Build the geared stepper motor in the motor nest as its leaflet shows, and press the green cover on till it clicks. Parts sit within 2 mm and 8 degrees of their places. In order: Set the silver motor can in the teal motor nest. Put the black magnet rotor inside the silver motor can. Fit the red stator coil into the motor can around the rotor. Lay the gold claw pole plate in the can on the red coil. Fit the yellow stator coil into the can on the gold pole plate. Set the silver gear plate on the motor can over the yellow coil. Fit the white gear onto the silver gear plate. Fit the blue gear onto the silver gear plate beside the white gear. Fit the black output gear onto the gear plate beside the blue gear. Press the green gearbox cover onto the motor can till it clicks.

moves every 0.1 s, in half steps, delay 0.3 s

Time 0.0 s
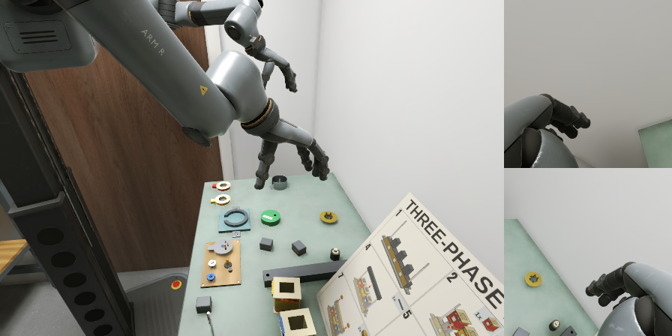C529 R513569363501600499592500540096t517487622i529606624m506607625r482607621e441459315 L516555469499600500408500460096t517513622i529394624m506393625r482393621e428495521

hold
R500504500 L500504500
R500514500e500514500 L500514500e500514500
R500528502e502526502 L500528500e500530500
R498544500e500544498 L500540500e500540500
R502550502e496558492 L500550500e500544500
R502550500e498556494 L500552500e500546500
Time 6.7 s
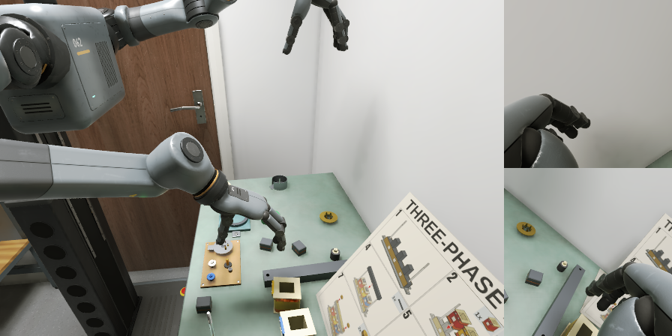C529 R493597351500600500600500508089t517487622i529606623m506580621r484588622e405513296 L532517407500600500400500492096t517513622i529394623m506393625r482393621e463494480

Rm500497492
Rm500499495r500499493
R501500502t500501500i499496501r500500496
R505504521500494500500t500507502i499488502
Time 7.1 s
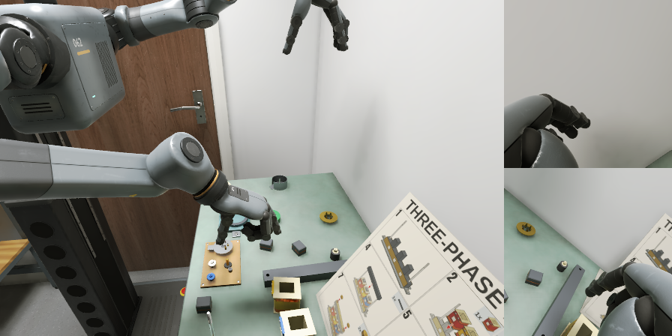C529 R493597351500600500600500508071t517487622i529605624m506544579r487540571e405513296 L532517407500600500400500492096t517513622i529394623m506393625r482393621e463494480

R510508547500488500500t500512502i499485501
R517512573500480500500t500514501i499494500 L501500502
R521516590500476500500i500496500
R524518600500474500500t500506500i500498500
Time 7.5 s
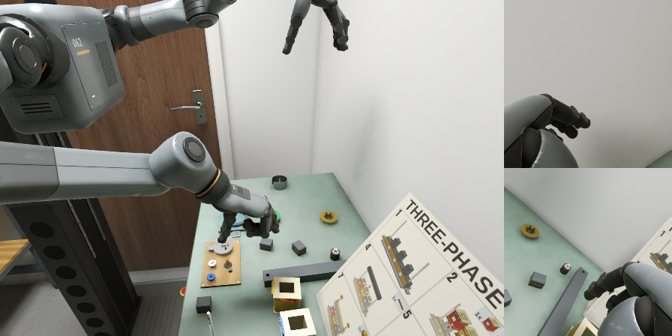C529 R494598356500600500599500512060t517493623i528594625m506544575r487540567e407518297 L531517407500600500400500492096t517513622i529394623m506393625r482393621e463494480

R525518602500472500500
R522518600499472498500t500495499i500497500
R522518600499474498500t500510501i499484500m500500498r500500498e561548547
R522518600502474499500t500501500i500498500m500500499r500500499
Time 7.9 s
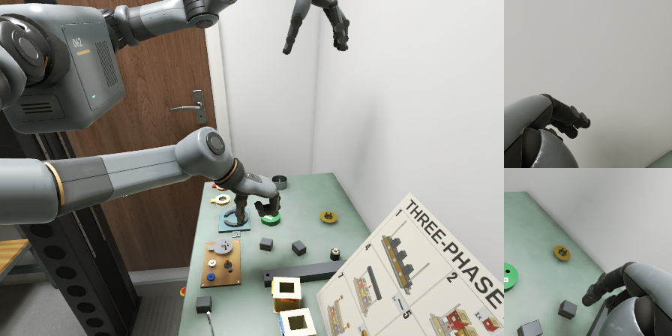C529 R500602377499600499595501531047t517504624i527590625m506544575r487540567e417534303 L532517407500600500400500492096t517513622i529394623m506393625r482393621e463494480

R524518600502472499500t500513500i499490500m500500498r500500498
R522520600500472500500t500496499i501509500m500500501r500500501 L500500500
R522518600500474500500
R521518598502474499500
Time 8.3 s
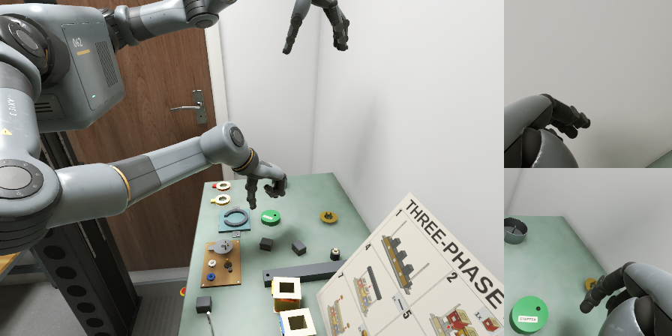C529 R505607399500600499586500550039t517508625i527582625m506544574r487540566e431544315 L532517407500600500400500492096t517513622i529394623m506393625r482393621e463494480

R521518598502472499500
R523518598499474498500
R523518598499474498500
R524518600502474499500
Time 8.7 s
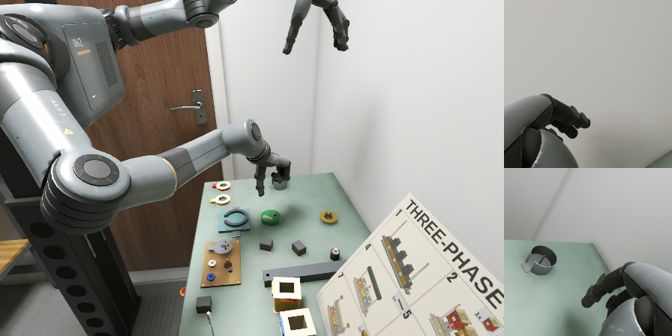C529 R510611421499600499574501567046t517504624i527589625m506544575r487540567e444550330 L532517407500600500400500492096t517513622i529394623m506393625r482393621e463494480

R524518600502474499500e548488589
R522524594500474500500
R521528586500476500500
R514532559502482499500
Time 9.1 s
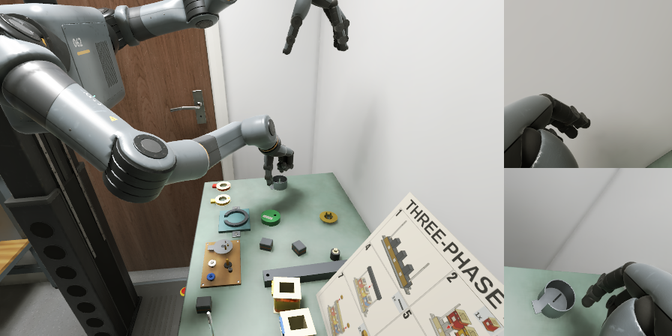C529 R515615443500600499559501581047t517503624i527589625m506544575r487540567e455549349 L532517407500600500400500492096t517513622i529394623m506393625r482393621e463494480

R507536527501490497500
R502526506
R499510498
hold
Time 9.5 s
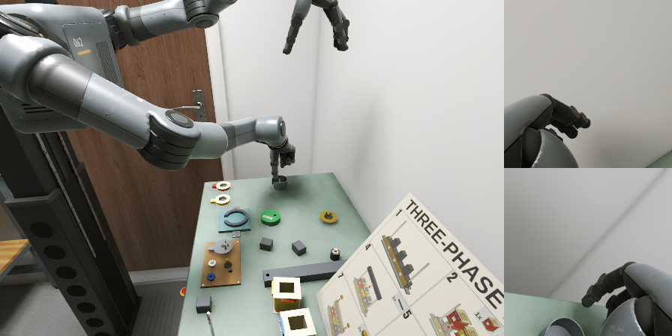C529 R519623457500600499546501589047t517503624i527589625m506544575r487540567e459548366 L532517407500600500400500492096t517513622i529394623m506393625r482393621e463494480

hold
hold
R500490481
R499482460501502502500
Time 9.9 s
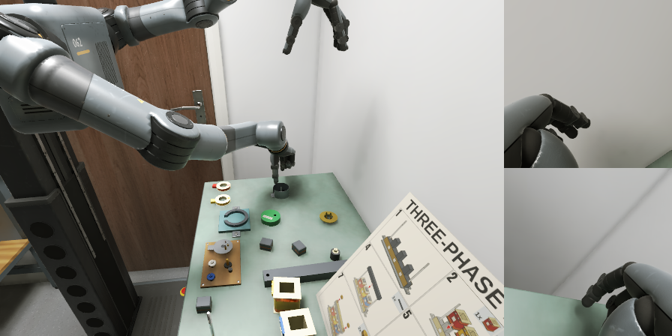C529 R519624457500600499547500588047t517503624i527589625m506544575r487540567e458548366 L532517407500600500400500492096t517513622i529394623m506393625r482393621e463494480

R499482449501506502500
R499490454
R500508468500502500500
R500520489500502500500
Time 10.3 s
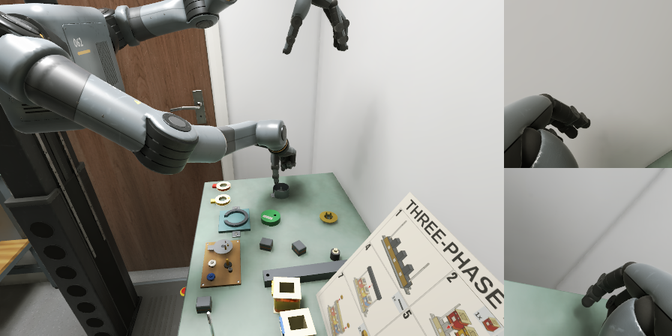C529 R519621448500600500549500587047t517503624i527589625m506544575r487540567e458548358 L532517407500600500400500492096t517513622i529394623m506393625r482393621e463494480

R500516500
R499506503
hold
hold
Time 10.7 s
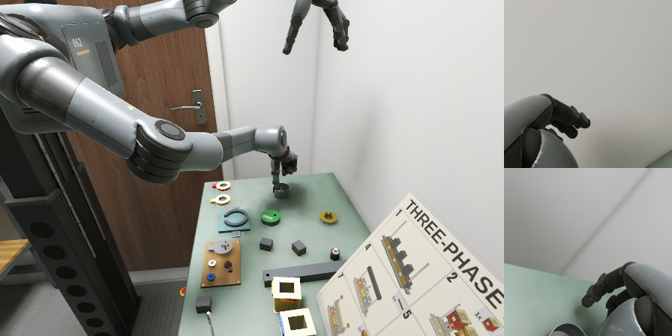C529 R519624446500600500550500587047t517503624i527589625m506544575r487540567e456549356 L532517407500600500400500492096t517513622i529394623m506393625r482393621e463494480

R499500498
hold
R501508497
R503522490501502502500
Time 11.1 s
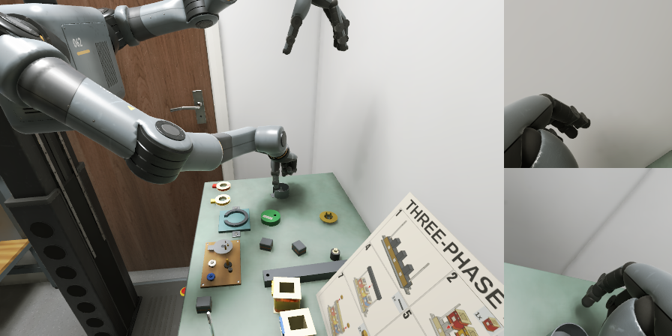C529 R518624445500600500550500587047t517503624i527589625m506544575r487540567e456549356 L532517407500600500400500492096t517513622i529394623m506393625r482393621e463494480

R504530488501502504500
R502530495
R500522500
R498512501
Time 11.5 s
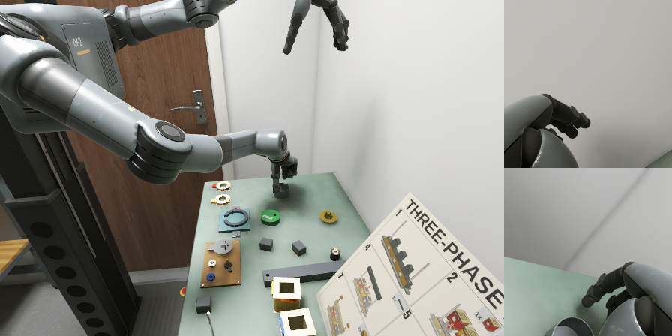C529 R519628444498600500551501586047t517503624i527589625m506544575r487540567e456550357 L532517407500600500400500492096t517513622i529394623m506393625r482393621e463494480

hold
hold
hold
Rt500503500i500496500
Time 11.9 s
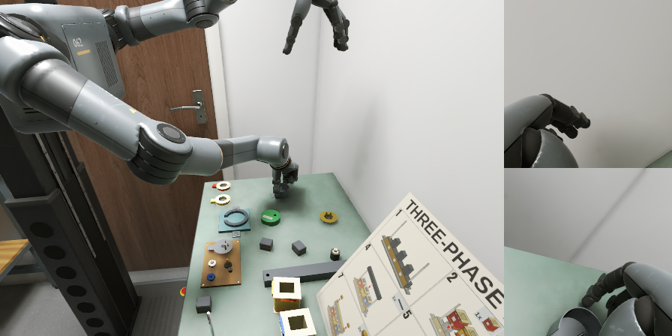C529 R519631444498600500551501586047t517503624i527589625m506544575r487540567e455551358 L532517407500600500400500492096t517513622i529394623m506393625r482393621e463494480

hold
Rt500503500
Rt500503500i500496500
Ri500496500
Rt500503500i500496500
Ri500496500
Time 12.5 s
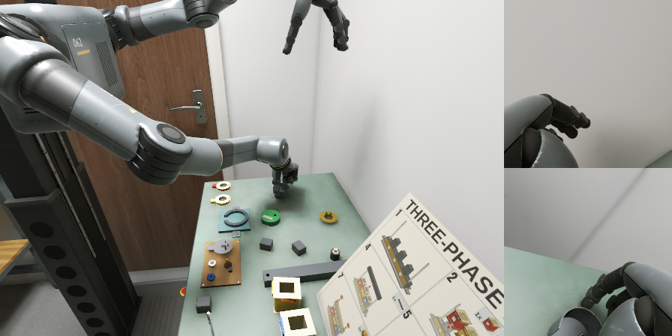C529 R519631444498600500551501586042t517506624i527585625m506544575r487540567e455551358 L532517407500600500400500492096t517513622i529394623m506393625r482393621e463494480

Rt500502500i500496500
Rt500502500i500495500
Rt500503500i500495500
Rt500500499i500498500
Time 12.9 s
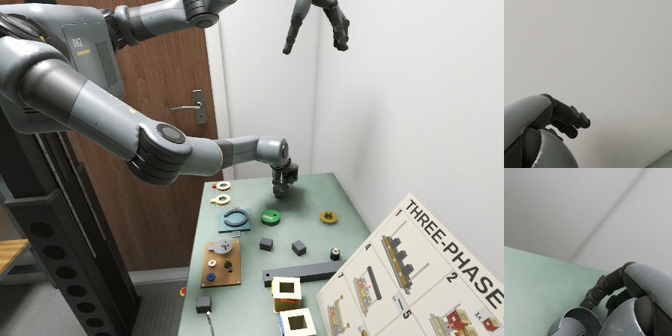C529 R519631444498600500551501586036t517509624i526579625m506544575r487540567e455551358 L532517407500600500400500492096t517513622i529394623m506393625r482393621e463494480

Rt500504500i500495499m500500499r500500498
Rt500509500i499491499m500500497r500500497
Rt500511500i499491498
R500486500t501512499i499489498m500500497r500500497
R498464501t502512499m500500497r500500497
R490446489500502500500m500500497r500500497
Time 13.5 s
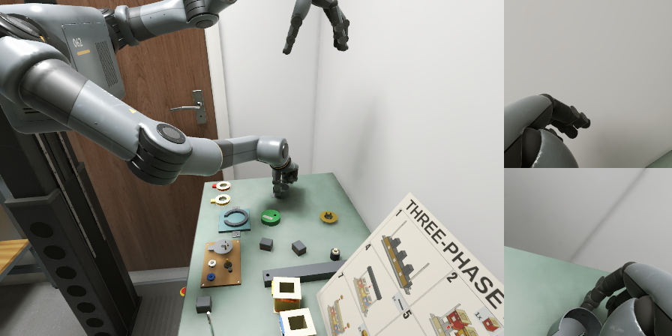C529 R519631444498600500551501586034t516510624i526577625m506544572r487540564e455551358 L532517407500600500400500492096t517513622i529394623m506393625r482393621e463494480

R472434474501506502500m500500497r500500497e498480439
R453438455499508504500
R437458441499508504500m500500497r500501497
R428476434499508504500
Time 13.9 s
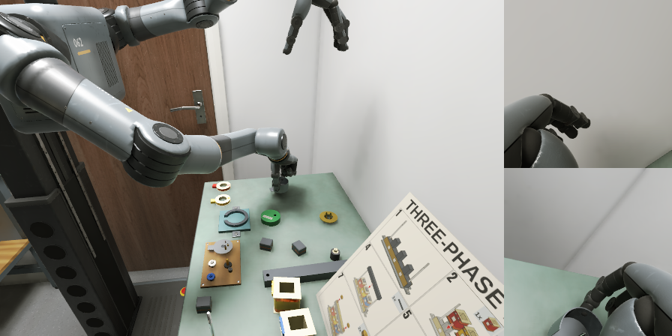C529 R516620441498600500553501585034t516510624i526576625m506544569r487540561e455548349 L532517407500600500400500492096t517513622i529394623m506393625r482393621e463494480

R424488429499508504500m500500497r500501498
R424498429499506504500
R424504429499506504500
R428514432499508504500m500501498r500501499
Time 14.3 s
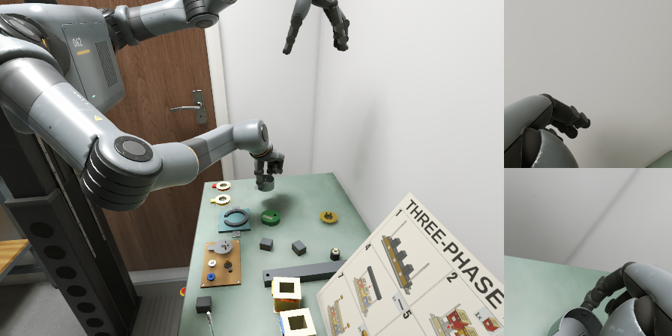C529 R501614427496600500558502582034t516510624i526576625m506544566r487541558e446547331 L532517407500600500400500492096t517513622i529394623m506393625r482393621e463494480

R432526439497508503500
R448536453497506503500
R472542476499504503500
R489536493501502502500
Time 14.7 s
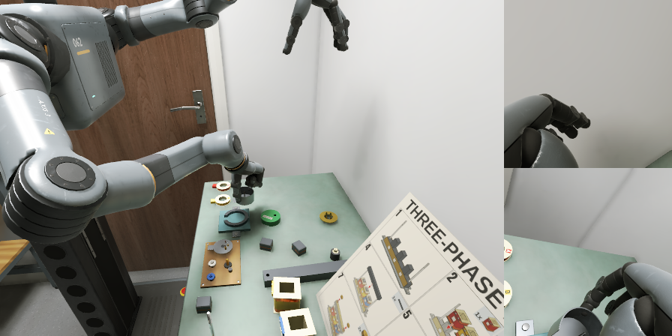C529 R486617412494600500562504578034t516510624i526576625m506545563r487542557e432546317 L532517407500600500400500492096t517513622i529394623m506393625r482393621e463494480

R497518499
L501500502
hold
hold
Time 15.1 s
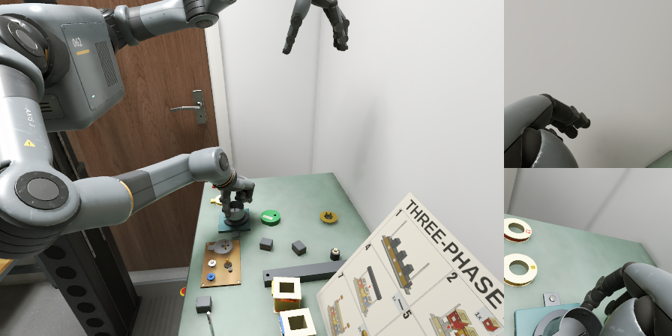C529 R482623409493600500564505577034t516510624i526576625m506545563r486542557e428548316 L532517407500600500400500492096t517513622i529394623m506393625r482393621e463494480

R499506504499500503500
R500512511498502505500
L500500500
R499502504500500500500
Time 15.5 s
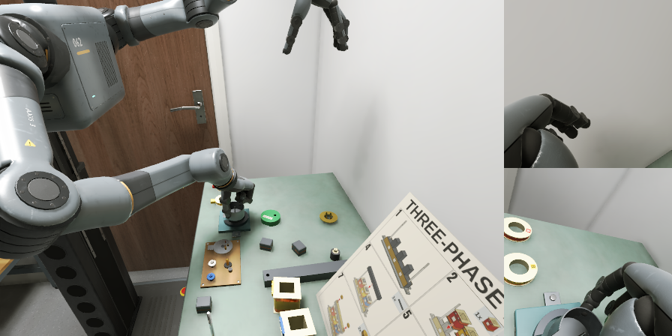C529 R482624409492600499564506577034t516510624i526576625m506545563r486542557e428548316 L531517407500600500400500492096t517513622i529394623m506393625r482393621e463494480

hold
hold
hold
R500500500
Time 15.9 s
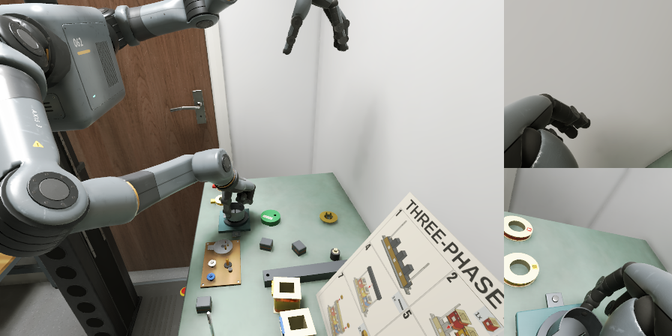C529 R482625410491600499564507577034t516510624i526576625m506545563r486542557e429549317 L532517407500600500400500492096t517513622i529394623m506393625r482393621e463494480

R500502500
R500504500t503511499r500501500
R498506501
R500504500
R502502499501500497500
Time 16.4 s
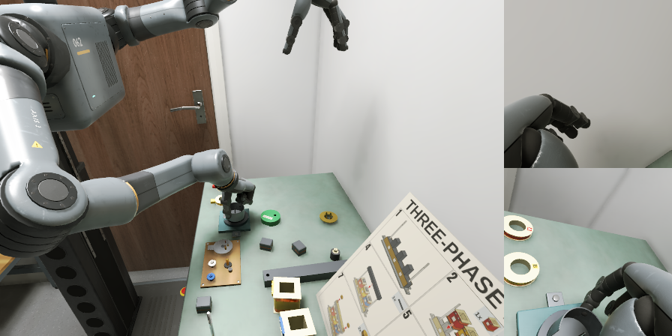C529 R482626410491600499564507577034t516510624i526576625m506545563r486542556e429550317 L532517407500600500400500492096t517513622i529394623m506393625r482393621e463494480

R500502500502500493500
R496502501501500491500
R496506501499500492500
R496510501500500494500
